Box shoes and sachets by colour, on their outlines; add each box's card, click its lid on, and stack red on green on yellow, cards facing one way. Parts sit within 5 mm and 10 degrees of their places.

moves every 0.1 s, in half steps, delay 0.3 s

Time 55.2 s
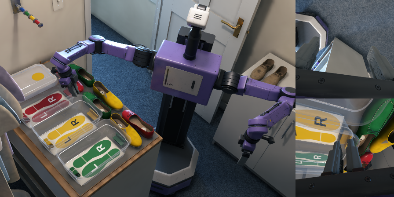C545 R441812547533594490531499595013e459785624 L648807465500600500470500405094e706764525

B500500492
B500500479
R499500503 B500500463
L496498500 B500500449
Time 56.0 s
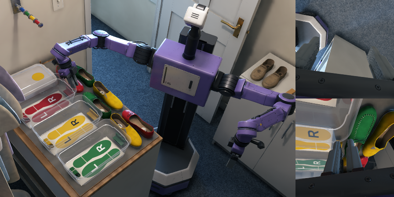C545 R437812566531594486542499591013e463785637 L632807459500600500458500409094e699764513

B500500432
B500500439
B500500450
R501500497 B500500463
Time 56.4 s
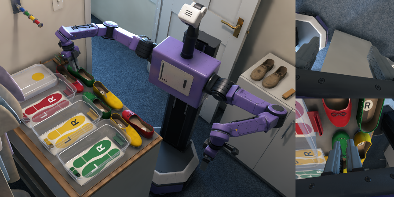C545 R434812600528594480560500580013e475785663 L602807453500600500440500420094e679764492

B500500478
L503500498
R500498496
hold
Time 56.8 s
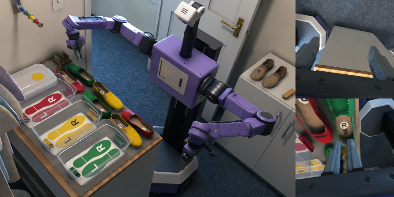C545 R437812621525594476571500571013e487785680 L582807452500600500429500429094e662764479

R501500497
L501500502
hold
hold
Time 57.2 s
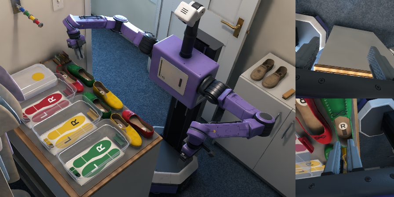C545 R437811621525594476571500570013e488785681 L582807452500600500429500429094e661764478

hold
R504522495
R507544489
R511566484500498500500
R515572482
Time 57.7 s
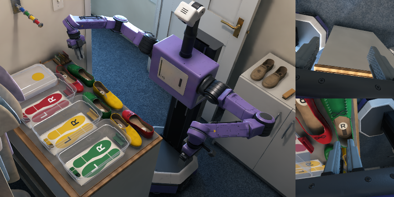C545 R437812621525594476571499570013e488785681 L582807452500600500429500429094e661764478

R515574482
R515570482
R514564484
R513556487
